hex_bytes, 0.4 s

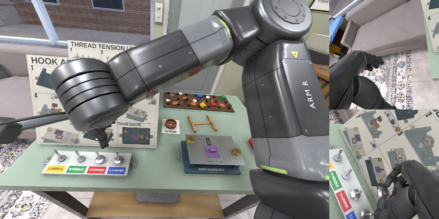R -151 292 210, 1 100 0, -56 1 83, 12, tips 17 28 106, 18 66 108, 6 44 67, -10 42 59, -21 41 54. L -489 103 36, 0 100 0, 48 0 -88, 96, tips 15 12 123, 21 -106 124, 4 -106 125, -13 -107 122, -28 -104 102. Base. Head -29 32. Camera 415, 5 64 76, 100 -8 0

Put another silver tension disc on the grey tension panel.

B2497F9F7800800800EA3800800800800800800800800800800800800800800800800800800800800800000800800800800800800800800800800800800800800800800800800800800
